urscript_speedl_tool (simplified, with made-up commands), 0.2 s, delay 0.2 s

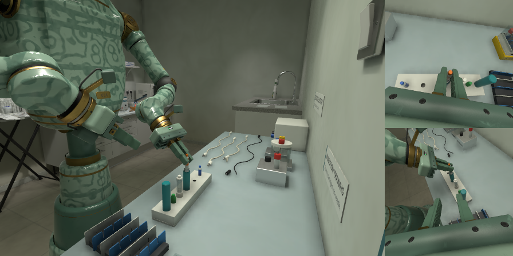R -145 143 455, 50 66 57, 75 0 -66, 32. L -14 236 582, 61 64 -46, -60 0 -80, 10. Base. Camera 365, 0 23 97, 100 -1 0

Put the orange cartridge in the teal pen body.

right: speedl(in_tool([0.015, 0.030, 0.067, 0.89, -0.66, -1.29]), a=5)
right: rq_move(181)
left: speedl(in_tool([0.000, -0.002, 0.002, 0.00, 0.02, 0.01]), a=5)
left: rq_move(160)
set_base([0.000, 0.000, 0.00])
